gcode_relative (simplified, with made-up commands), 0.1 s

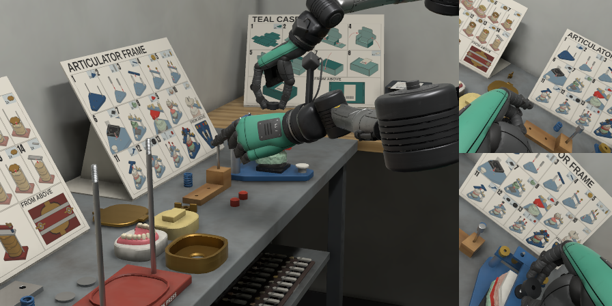R 607 -114 158, 0 -1 -100, 100 -3 0, 22, tips 16 28 124, 24 64 126, 6 65 125, -10 43 56, -22 42 51. L 582 109 133, 51 -71 -49, -82 -58 -1, 69, tips 15 10 124, 15 -104 124, 6 -43 75, -10 -40 66, -22 -39 60. Base. Camera 94 1347 479, 37 -89 -27, -92 -38 -1

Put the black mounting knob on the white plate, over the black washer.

T1 G91 G1 X0.0 Y0.0 Z0.0 A0.0 B0.0 C0.0 S7.4
T2 G91 G1 X-2.1 Y-12.5 Z-2.4 A-2.5 B-2.3 C1.9 S68.9
